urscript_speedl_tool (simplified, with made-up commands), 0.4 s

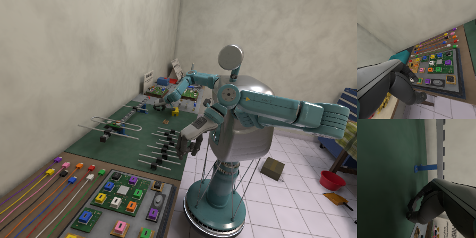R -75 581 1336, -2 79 62, -100 0 -3, 21, tips 15 21 124, 15 71 125, 6 43 75. L 80 360 488, 0 100 0, 84 0 55, 21, tips 15 -22 124, 15 -72 125, 7 -43 74. Base. Camera 1376, 6 44 90, 99 -14 0

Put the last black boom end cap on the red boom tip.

right: speedl(in_tool([0.001, 0.000, 0.001, 0.00, 0.00, 0.00]), a=5)
right: rq_move(217)
right: set_thumb([0.000, 0.012, 0.000])
right: set_index([0.002, -0.011, 0.001])
right: set_middle([0.000, 0.000, 0.000])
left: speedl(in_tool([0.000, 0.000, 0.000, 0.00, 0.00, 0.00]), a=5)
left: rq_move(200)
left: set_thumb([0.000, 0.000, 0.000])
left: set_index([0.000, 0.000, 0.000])
left: set_middle([0.000, 0.000, 0.000])
set_base([0.000, 0.000, 0.000])
